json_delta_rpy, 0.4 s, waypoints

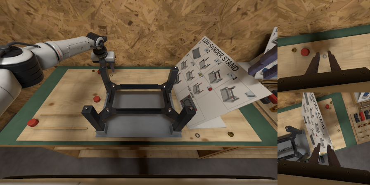R 377 -349 323, 23 -7 -97, -42 -91 -3, 27. L 729 204 58, 37 0 -93, 0 -100 0, 33. Base. Head 0 50. Camera 147 0 505, 64 0 -77, 0 -100 0

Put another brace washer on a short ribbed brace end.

{"right": {"position": {"x": 0.1, "y": 0.0, "z": -0.1}}, "left": {"position": {"x": -0.8, "y": -0.2, "z": -33.1}, "rotation": {"roll": 0.0, "pitch": -0.4, "yaw": 0.0}}}
